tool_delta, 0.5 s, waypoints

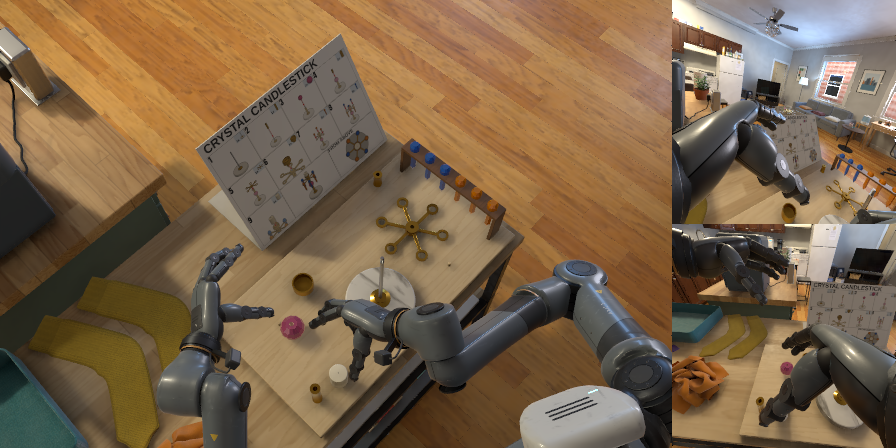R -43 1174 384, -46 84 -29, -54 0 84, 96, tips 17 -11 123, 29 103 124, 6 105 125, -13 40 66. L -187 1087 470, 61 53 58, 49 33 -81, 96, tips 17 13 122, 29 -106 124, 6 -107 125, -18 -107 121. Camera 2229, -3 88 47, 100 4 0

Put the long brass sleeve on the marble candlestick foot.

R460500592500500500458t500523501i498477500m500476500r500500500 L500500500
